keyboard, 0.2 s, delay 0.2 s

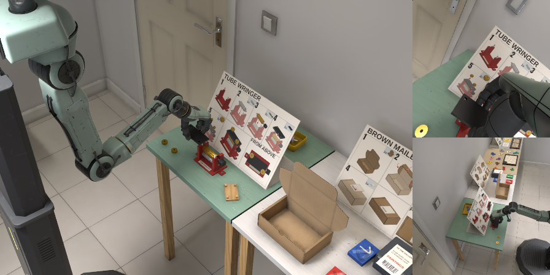R -48 1343 1553, 0 100 0, 77 0 64, 45, tips 20 23 149, 31 86 150, 8 87 150, -13 52 67. Base. Camera 1479, 0 66 75, 100 0 0

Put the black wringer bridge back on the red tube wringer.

> d20 f6 s11 x15
